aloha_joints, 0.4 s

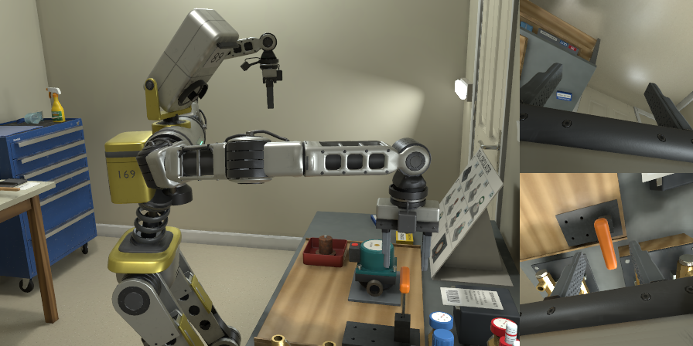R joints 106 47 -113 52 -74 88 -72, 548 -433 193, 0 2 -100, 96 -28 -1, 58. L joints 12 132 -1 93 132 -99 2, 311 448 404, 0 0 -100, 0 100 0, 110. Torso joints 401. Base. Camera 288 -1325 615, -1 97 -25, 100 0 -4
[0.206, 2.305, -0.011, 1.628, 2.312, -1.730, 0.037, 1.00, 1.844, 0.825, -1.964, 0.901, -1.291, 1.541, -1.252, 0.53, 0.401, 0.000, 0.000, 0.000]

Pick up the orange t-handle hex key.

[0.206, 2.306, -0.010, 1.626, 2.313, -1.732, 0.037, 1.00, 1.750, 0.825, -2.005, 0.889, -1.242, 1.421, -1.285, 0.44, 0.400, 0.000, 0.000, 0.000]
